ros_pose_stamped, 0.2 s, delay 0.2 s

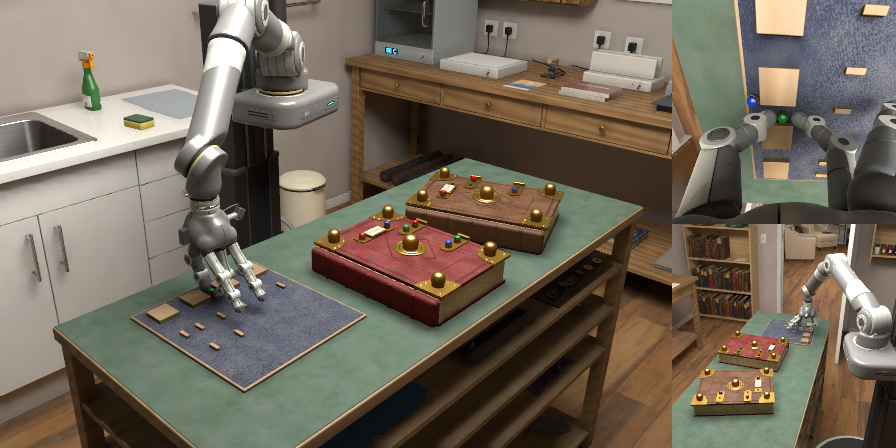R 312 -617 892, 0 0 -100, 98 -18 0, 20, tips 0 -23 176, 30 124 158, 0 20 178, -30 124 157. Base. Camera 1200 -1557 1616, -48 77 -42, 85 53 0
pose: {position: {x: 0.3121, y: -0.6170, z: 0.8920}, orientation: {x: -0.768, y: -0.641, z: 0.000, w: 0.001}}
gripper: {position: 0.0197}
thumb: {thumb_x: 0.0000, thumb_y: -0.0228, thumb_z: 0.1757}
index: {index_x: 0.0303, index_y: 0.1236, index_z: 0.1580}
middle: {middle_x: 0.0000, middle_y: 0.0201, middle_z: 0.1782}
ring: {ring_x: -0.0303, ring_y: 0.1243, ring_z: 0.1568}
base: {forward: 0.0000, left: 0.0000, turn_left: 0.000}

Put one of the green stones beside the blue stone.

pose: {position: {x: 0.3121, y: -0.6171, z: 0.8920}, orientation: {x: -0.768, y: -0.641, z: 0.000, w: 0.001}}
gripper: {position: 0.0000}
thumb: {thumb_x: 0.0000, thumb_y: -0.0150, thumb_z: 0.1757}
index: {index_x: 0.0303, index_y: 0.1251, index_z: 0.1566}
middle: {middle_x: 0.0000, middle_y: 0.0120, middle_z: 0.1782}
ring: {ring_x: -0.0303, ring_y: 0.1243, ring_z: 0.1565}
